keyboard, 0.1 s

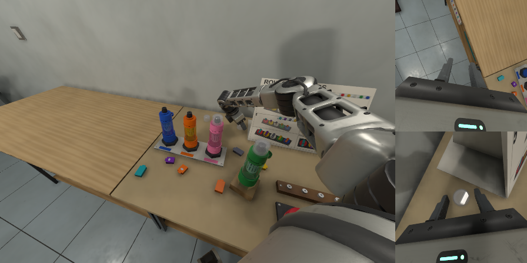R 240 442 587, 54 82 18, 33 -1 -94, 60. L -515 156 113, -31 87 39, 78 0 62, 39. Base. Head -29 40. Camera 1267, 0 64 77, 100 0 0

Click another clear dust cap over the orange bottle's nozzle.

-
